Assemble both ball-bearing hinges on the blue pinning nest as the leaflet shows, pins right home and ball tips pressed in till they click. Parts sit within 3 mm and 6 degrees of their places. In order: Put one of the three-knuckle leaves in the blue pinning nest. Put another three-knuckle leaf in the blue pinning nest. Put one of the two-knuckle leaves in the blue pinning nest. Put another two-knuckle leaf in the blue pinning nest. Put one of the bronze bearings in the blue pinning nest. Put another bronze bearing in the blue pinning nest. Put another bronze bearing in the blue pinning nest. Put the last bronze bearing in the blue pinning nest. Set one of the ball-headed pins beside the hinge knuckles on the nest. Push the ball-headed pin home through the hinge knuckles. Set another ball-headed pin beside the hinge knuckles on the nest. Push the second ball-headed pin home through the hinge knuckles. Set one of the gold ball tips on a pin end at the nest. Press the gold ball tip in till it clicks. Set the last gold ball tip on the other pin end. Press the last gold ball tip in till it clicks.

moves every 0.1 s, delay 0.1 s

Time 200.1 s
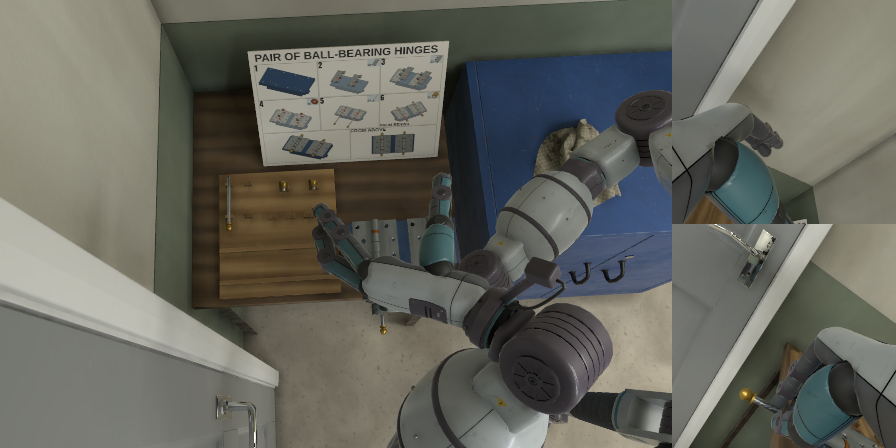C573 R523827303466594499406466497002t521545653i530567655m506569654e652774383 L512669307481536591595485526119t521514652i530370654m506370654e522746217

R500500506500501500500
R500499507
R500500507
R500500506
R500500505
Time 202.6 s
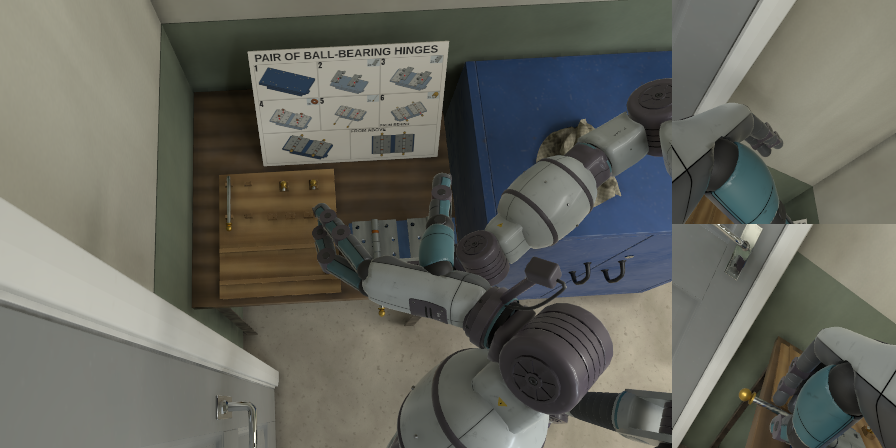C573 R522827313466594499406466498012t521540653i530573655m506574654e655769386 L512669307481536591595485526119t521514652i530370654m506370654e522746217

Rt501499501i500503500
hold
hold
hold
R500500498
R500500491
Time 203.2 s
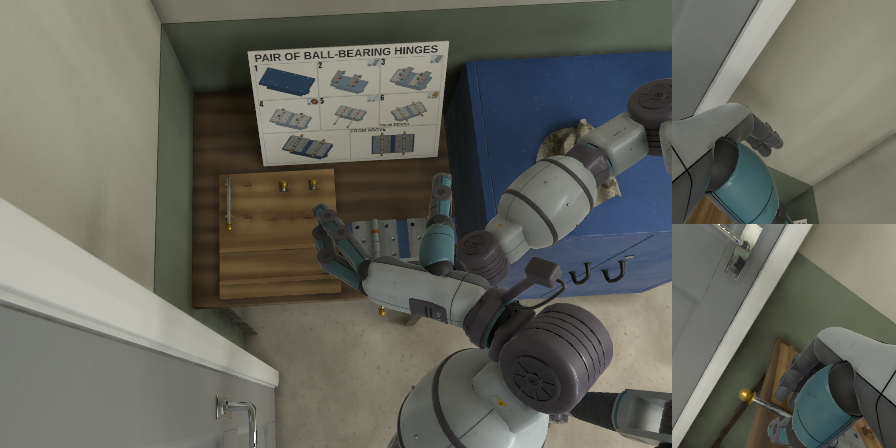C573 R522827313466594499406466498022t522537654i530579655m506579654e655769386 L512669307481536591595485526119t521514652i530370654m506370654e522746217

R501500482e493508495
R502501472e489513491
R502500466
R502500462
R503501463
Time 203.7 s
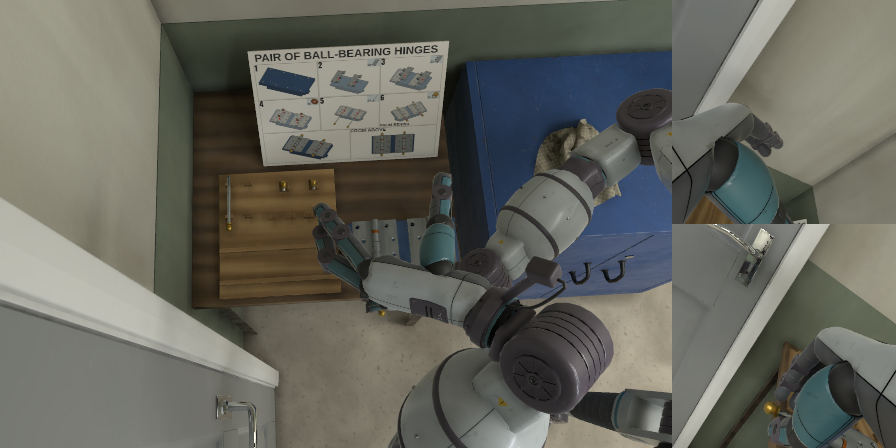C573 R523827302466594499406466498022t522537654i530579655m506579654e651775382 L512669307481536591595485526119t521514652i530370654m506370654e522746216

R506502471
R510504483
R513505495
R512504504
R507502511
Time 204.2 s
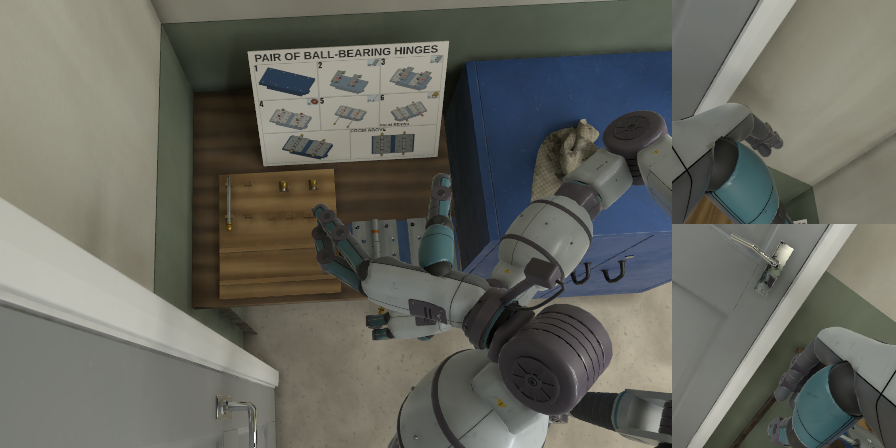C573 R527828290466594499406466498022t522537654i530579655m506579654e650783376 L512669307481536591595485526119t521514652i530370654m506370654e522746216

R502501517e507486511
R499500522
R498500527
R498500527m499500500
R499500526
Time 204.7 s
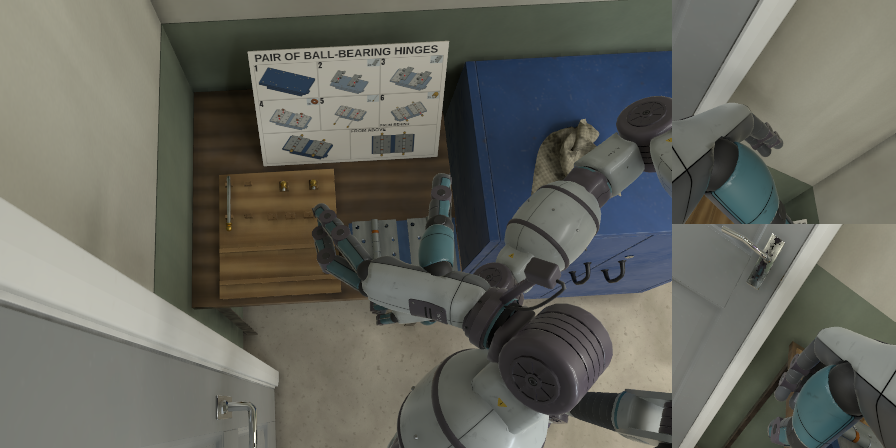C573 R528829299466594499406466498022t522537654i530579655m506579654e655776382 L512669307481536591595485526119t521514652i530370654m506370654e522746217

R499500521
R499500515
R500500507
hold
hold
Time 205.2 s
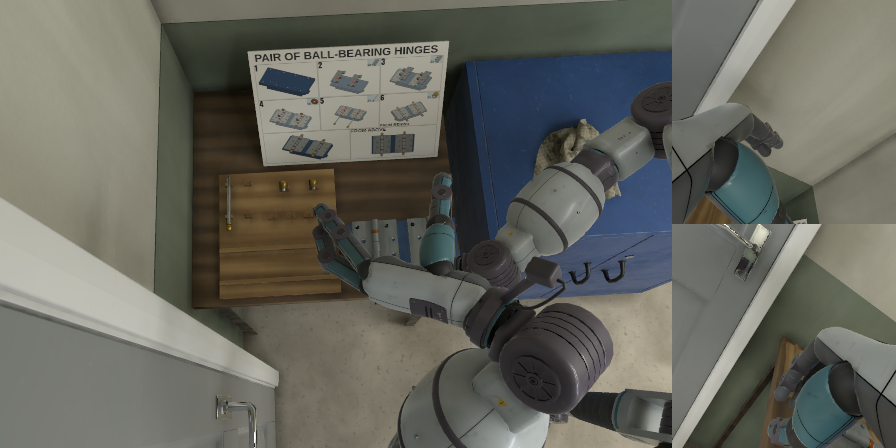C573 R528829309466594499406466498022t522537654i530579655m505579654e658771385 L512669307481536591595485526119t521514652i530370654m506370654e522746217

hold
hold
R500500501
R500500502
R499500504
R499500505
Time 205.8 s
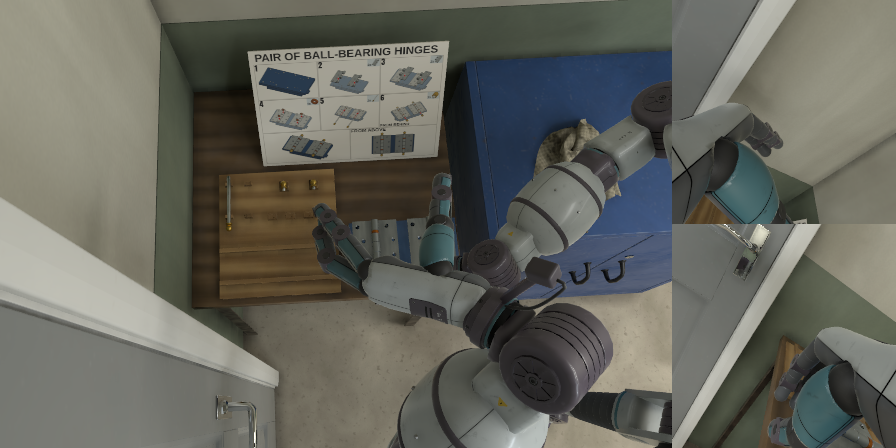C573 R528829309466594499406466498022t522537654i530579655m505579654e658770386 L512669307481536591595485526119t521514652i530370654m506370654e522746217

R500500505
R500500505m501500500
R500500500
hold
Rm500501501
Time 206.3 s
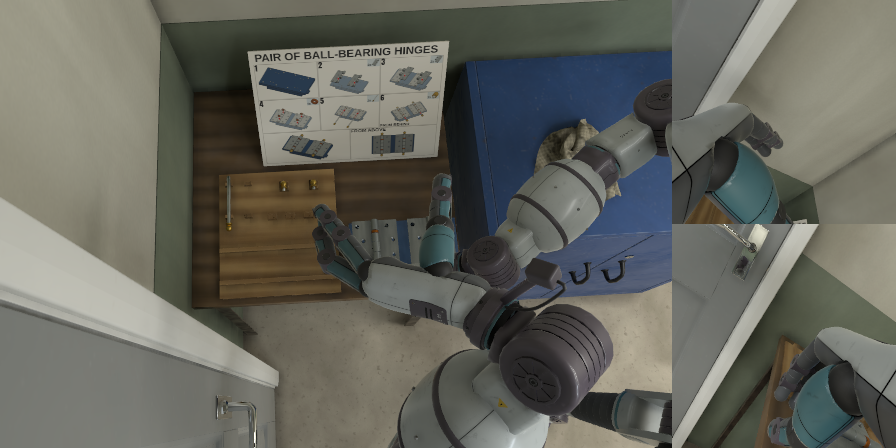C573 R528828310466594499406466498022t522537654i530579655m506579654e659770386 L512669307481536591595485526119t521514652i530370654m506370654e522746216

hold
Rm499501500
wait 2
R500496498
R501489493
R494481496500499499500
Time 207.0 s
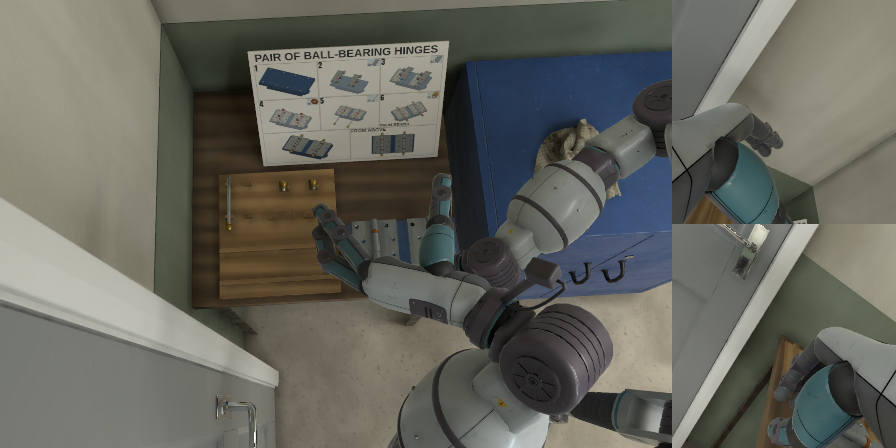C573 R528828310466594499406466498022t522537654i530579655m506579654e659770386 L512669307481536591595485526119t521514652i530370654m506370654e522746217

R482477506500499498500t500501500i500499500m500499500
R467480518500499498500
R457491525500499498500
R452498528500499498500e470493501
R451500530500499498500e469493500
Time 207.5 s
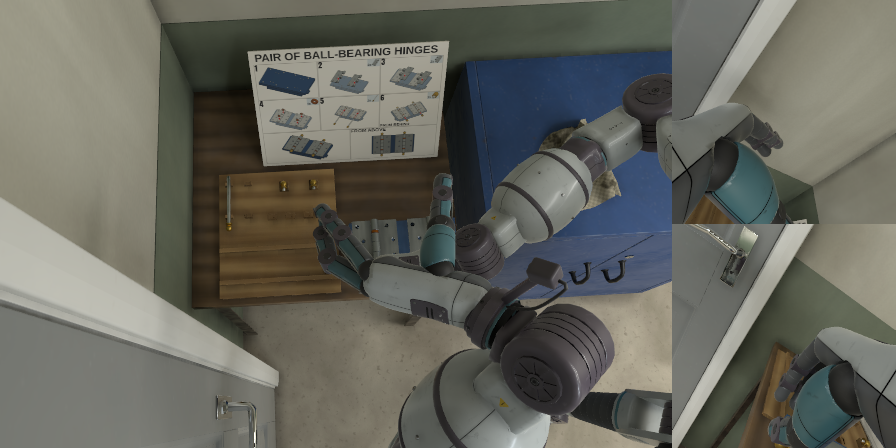C573 R516819314469595499405469496021t522537654i530579655m505579654e650767387 L512669307481536591595485526119t521514652i530370654m506370654e522746217

R451500530500499499500e469493498
R452501529500499499500e468495497
R452500530500499499500e467495496
R451501530500499499500e466494494
R450500530501500499500e464493492
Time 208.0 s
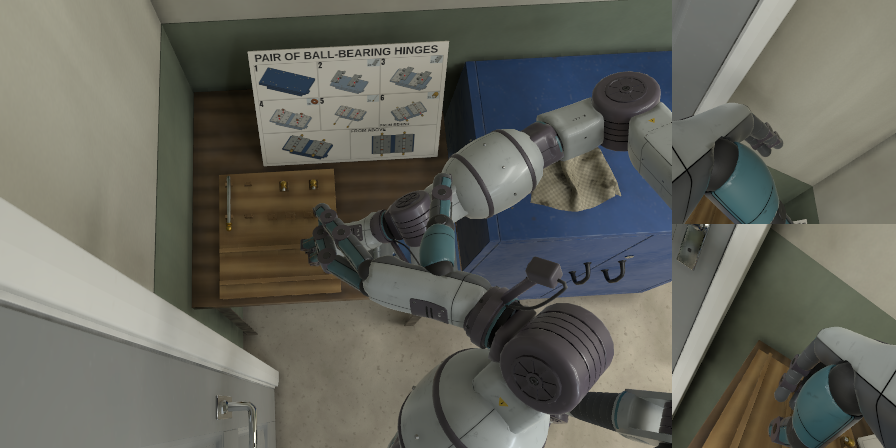C573 R491820329473596498404473494021t522537654i530578655m505579654e632763386 L512669307481537591595485526119t521514652i530370654m506370654e522746217

R451499529501500499500
R453502528500499498500
R452500530
R451500531501499499500
R452502530
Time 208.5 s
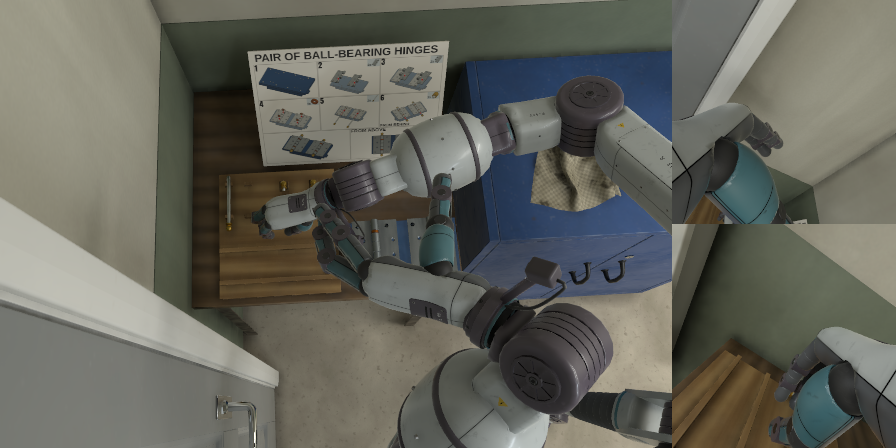C573 R465820344476597497403476492021t522537654i530578655m505579654e612759381 L512669307481536591595485526119t521514652i530370654m506370654e522746217

R451501529501500499500
R452501529501500499500
R458508526501500499500e456494470
R468519520
R481525512501500500500
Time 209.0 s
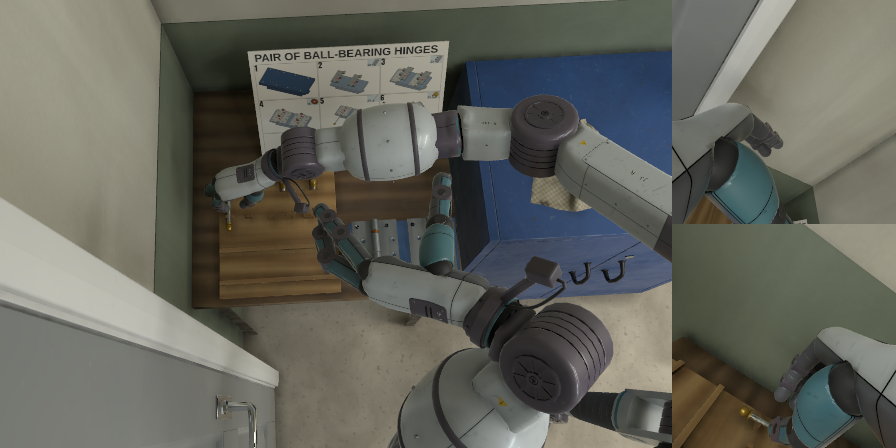C573 R440821358479598497403479490021t522537654i530578655m505579654e589754367 L512669307481537591595485526119t521514652i530370654m506370654e522746217

R493524505
R499516502
R501508500
hold
hold
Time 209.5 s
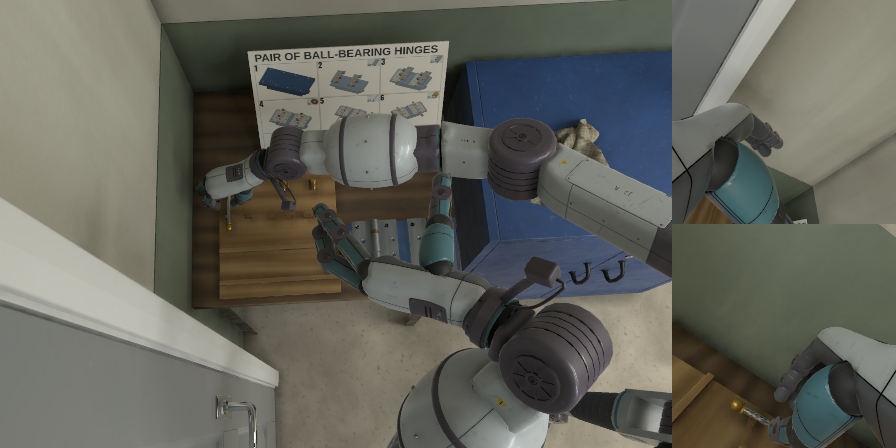C573 R435831361479598497403479490021t522537654i530578655m505579654e582758359 L512669307481537591595485526119t521514652i530370654m506370654e522746217

R500501500
hold
R500501500
R500505500
R501510500
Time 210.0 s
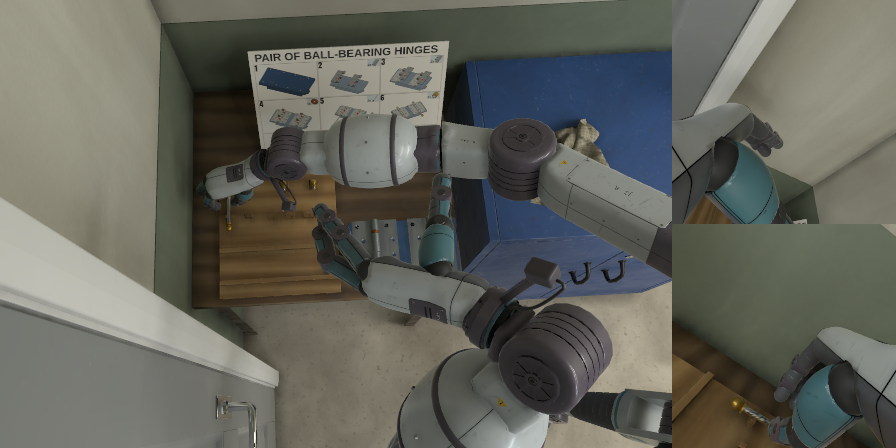C573 R435831361479598498403479490021t522537654i530578655m505579654e582758359 L512669307481536591595485526119t521514652i530370654m506370654e522746216

R501512499
R500512499
R500511500
R500509500
hold
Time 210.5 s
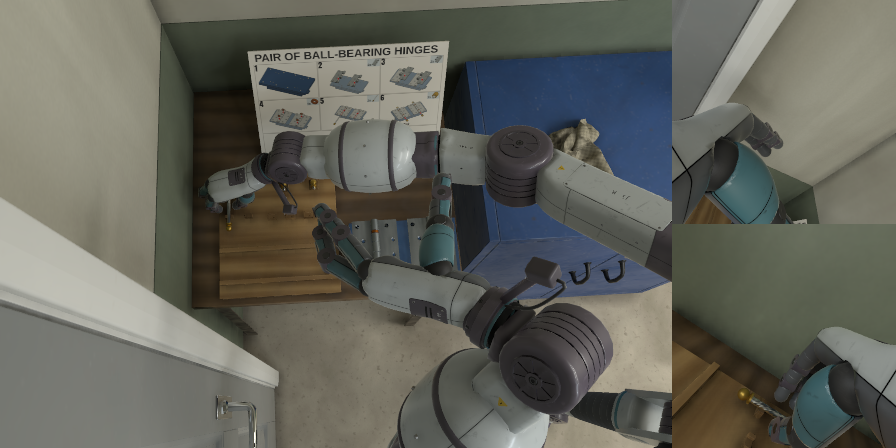C573 R435836361479598498403479490021t522537654i530578655m505579654e581761356 L512669307481536591595485526119t521514652i530370654m506370654e522746216

R500502500
hold
Rt500502500i500497500m500498500
Rt500505500i500494500m500495500
Rt500505500
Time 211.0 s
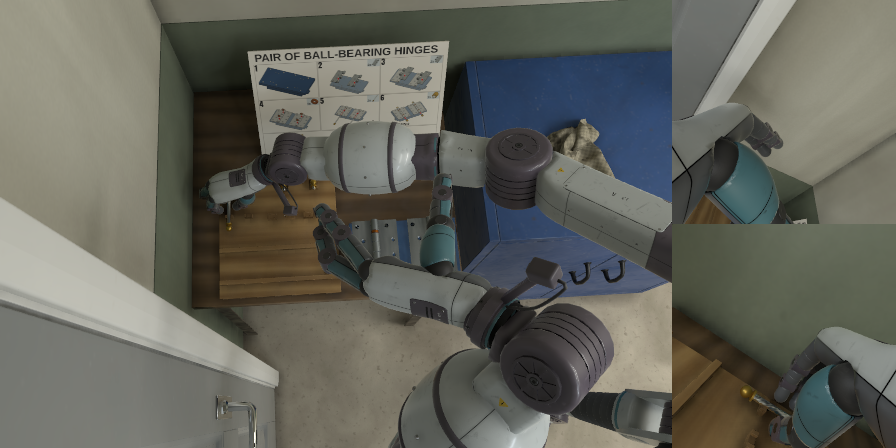C573 R435837361479598498403479490018t521539653i530577655m505578654e581761356 L512669307481536591595485526119t521514652i530370654m506370654e522746216

R499502500499500500500t500505500i500494500m500495500
R499501500t500505500i500494500m500495500
R500501500500500500500t500505500i500494500m500495500
Rt500501500m500495500
Rt500500499i500499499m500495500
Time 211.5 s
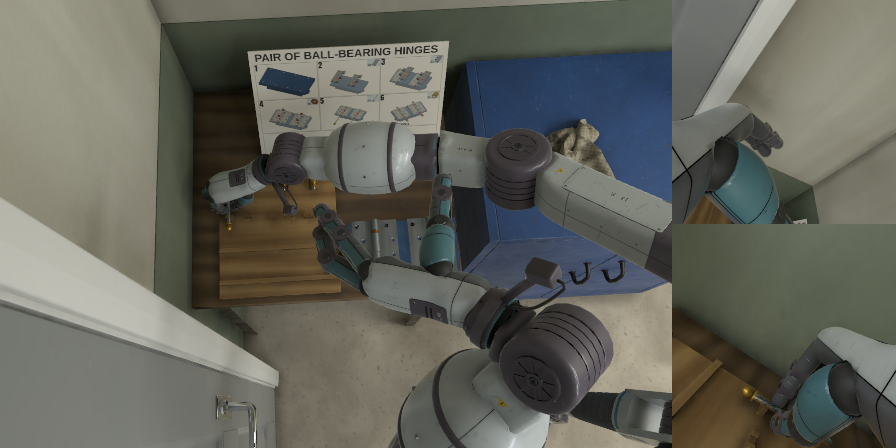C573 R435837361479598497403479490005t521545654i530570656m505570655e580761356 L512669307481536591595485526119t521514652i530370654m506370654e522746216

Rt501506498i500494498m500499499
R500501501t501513496i499491497m501498498
Rt502519494i499487495m501497497
Rt502519494m501495498
Rt502518494
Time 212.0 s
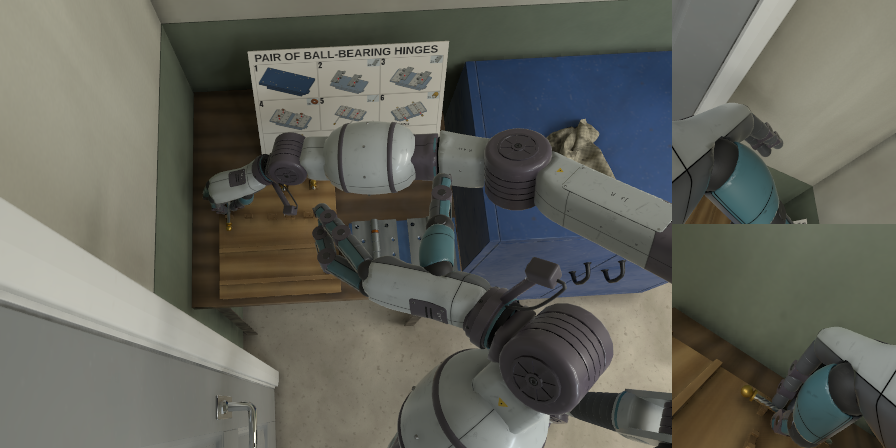C573 R435838361479598497403479490002t521546653i529568655m506569654e580761356 L512669307481536591595485526119t521514652i530370654m506370654e522746216

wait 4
R499501500
hold
hold
R500500500
R500491500
R500481500
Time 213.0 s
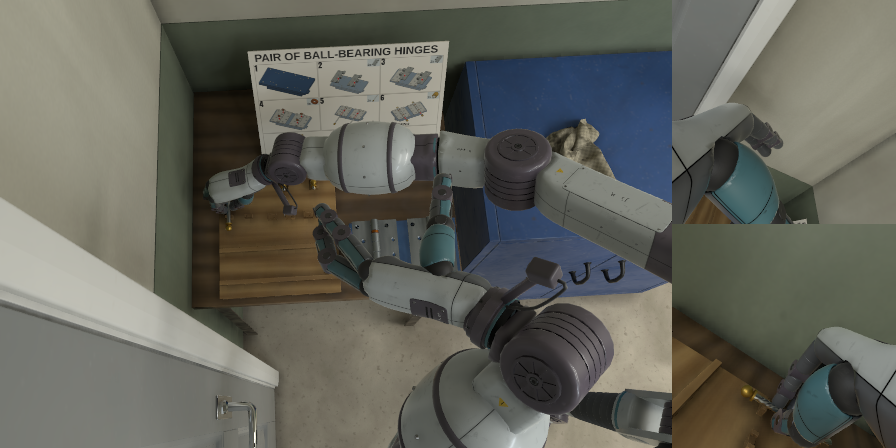C573 R435837361479598497403479490002t521546653i529568655m506568654e580761355 L512669307481536591595485526119t521514652i530370654m506370654e522746217

R504470497500500501500e513486521
R513468492500500501500e521485529
R528474486499500501500e534490535
R539482479499500501500e543495536
R547490474499500501500e547500533
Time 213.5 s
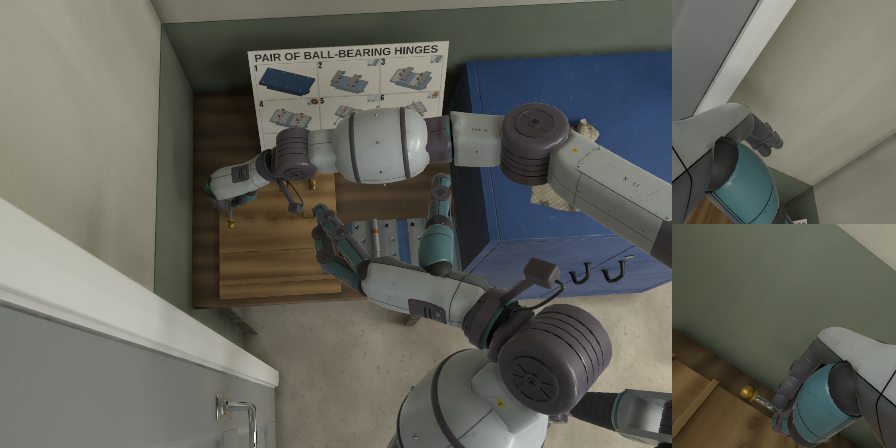C573 R440824358478597498403477491002t521546653i529568655m506569655e589755367 L512669307481536591595485526119t521514652i530370654m506370654e522746217

R549493472499500501500e547504528
R549493472499499501500e545504524
R550495471499499501500e543504520
R550495471
R550495472499500500500
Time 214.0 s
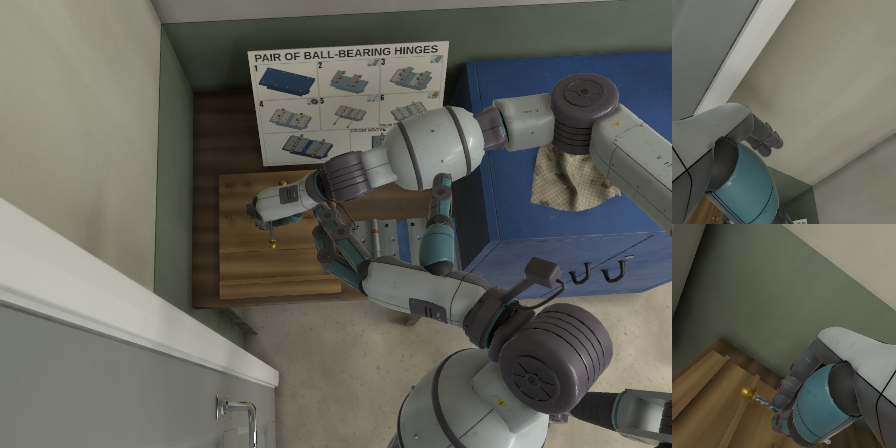C573 R465819345474597498404474491002t521546653i529568655m506569655e613757382 L512669307481536591595485526119t521514652i530370654m506370654e522746217

R549498473499500501500
R550501472
R550501472499500500500e536502509
R549501472499500501500e534500508
R549502473
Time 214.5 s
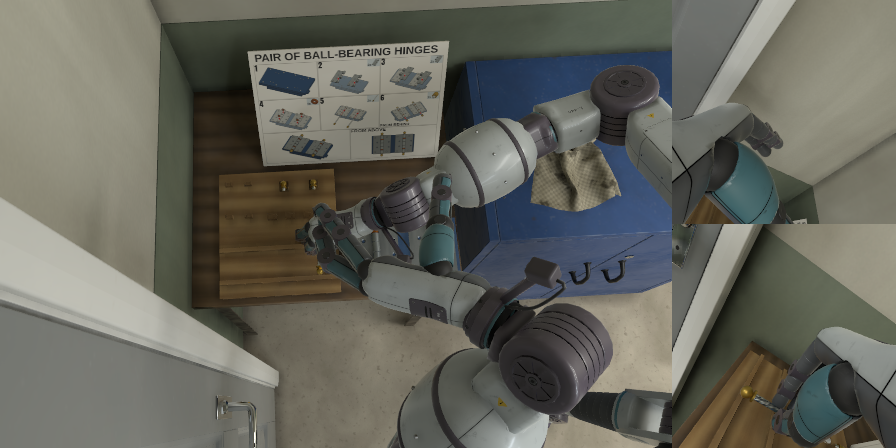C573 R491818332472596498404472492002t521546653i529568655m506569655e634760388 L512669307481536591596485526119t521514652i530370654m506370654e522746217

R550502473
R550501473500500501500
R550502472
R550502473500500501500
R549501473e528497502
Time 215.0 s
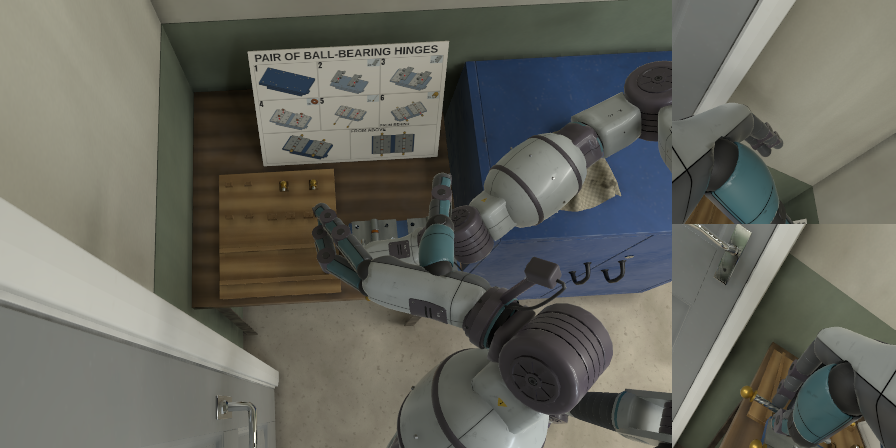C573 R514818319469595498405469493002t521546653i529568655m506569655e651761390 L512669307481536591596485526119t521514652i530370654m506370654e522746217

R549502473500500501500e526496502
R549501472
R550502472499500500500
R547502474499500501500t503518494i500489496m500495497
R537511480
